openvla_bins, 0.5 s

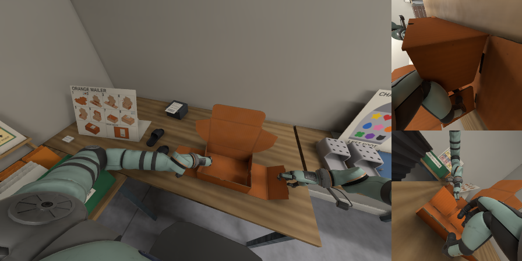R 359 213 541, -42 52 74, -85 -51 -12, 20, tips 13 16 89, 14 63 91, 5 36 63. L 52 136 667, 15 -12 98, -97 -20 13, 0, tips 13 -30 91, 16 -41 92, 6 -39 51. Base. Camera 1426, -3 -70 -71

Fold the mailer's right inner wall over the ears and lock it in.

121 123 126 126 132 125 51 128 128 129 128 128 128 128 128 128 128 128 128 128 128 128 0 128 128 128 128 128 128 128 128 128 128 128 128
